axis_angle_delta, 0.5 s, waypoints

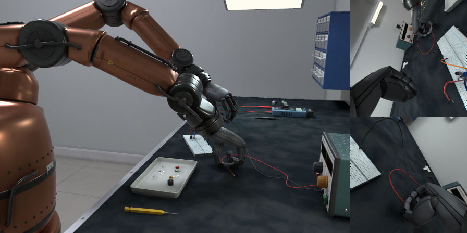R 707 31 -3, 1 -1 -100, 89 46 0, 0, tips 15 33 90, 17 43 91, 6 37 57, -8 34 51. L 667 248 64, 34 19 -92, -83 52 -20, 4, tips 13 -31 104, 18 -48 105, 3 -48 105, -11 -48 102. Camera 789 -686 301, -28 93 -24, 96 28 -1

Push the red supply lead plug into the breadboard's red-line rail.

right position: -0.5 0.4 2.5; rotation: 0.87 -0.13 -0.48 5.4; thumb: 0.0 0.3 -0.1; index: 0.0 -0.4 -0.2; middle: 0.0 0.1 -0.2; ring: 0.0 0.0 -0.1
left position: -0.1 -0.1 0.4; rotation: 0.28 0.04 -0.96 0.5; gripper: 0.4; thumb: 0.0 0.1 0.0; index: 0.0 0.1 0.0; middle: 0.0 0.0 0.0; ring: 0.0 -0.1 0.0
